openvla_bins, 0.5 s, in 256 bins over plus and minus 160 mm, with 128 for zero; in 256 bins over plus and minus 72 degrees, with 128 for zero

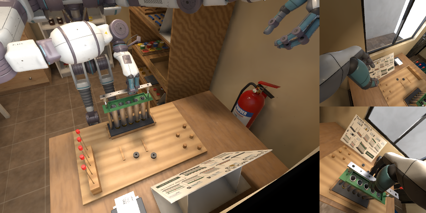R -137 -86 821, -11 74 66, 43 64 -64, 16, tips 21 41 152, 33 77 154, 9 76 154. L 362 -222 537, -56 56 61, -20 -81 55, 42, tips 22 -27 153, 30 -89 155, 6 -89 154. Base. Camera 807, 4 -71 -71

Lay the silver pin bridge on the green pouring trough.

128 135 135 128 128 128 2 128 128 128 128 128 128 128 128 128 128 128 128 128 128 128 91 128 128 128 128 128 128 128 128 128 128 128 128
